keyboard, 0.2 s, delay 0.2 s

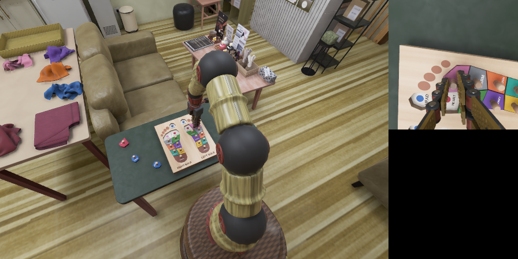R 8 912 666, 0 100 0, 58 0 -81, 15. Base. Camera 967, 0 83 56, 100 0 0

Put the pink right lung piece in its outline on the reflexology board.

> d5 r6 w2 e2 z5
